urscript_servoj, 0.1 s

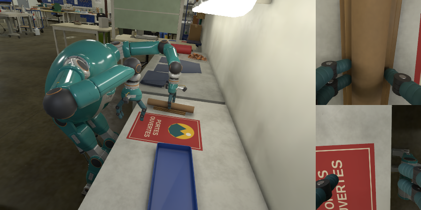R joints 72 87 -27 135 -78 102 65, 361 -270 106, 0 -1 -100, -100 -5 0, 79, tips 0 -49 146, 12 48 146, -12 48 146. L joints 118 45 -88 94 -81 79 -20, 508 40 36, -1 0 -100, -5 -100 0, 42, tips 0 30 146, 12 -30 147, -12 -30 147. Torso joints 393. Base. Camera 588 -943 554, -14 87 -47, 98 20 8
servoj([1.2561, 1.5151, -0.4697, 2.3498, -1.3556, 1.7720, 1.1323]) # right
rq_move(94) # right
set_thumb([0.000, -0.049, 0.146]) # right
set_index([0.012, 0.048, 0.146]) # right
set_middle([-0.012, 0.048, 0.146]) # right
servoj([2.0675, 0.7914, -1.5333, 1.6367, -1.4169, 1.3763, -0.3527]) # left
rq_move(170) # left
set_thumb([0.000, 0.030, 0.146]) # left
set_index([0.012, -0.030, 0.147]) # left
set_middle([-0.012, -0.030, 0.147]) # left
set_torso([0.393])
set_base([0.000, 0.000, 0.0000])

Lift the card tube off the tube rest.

rq_move(208) # left
set_thumb([0.000, 0.025, 0.146]) # left
set_index([0.012, -0.026, 0.146]) # left
set_middle([-0.012, -0.025, 0.147]) # left
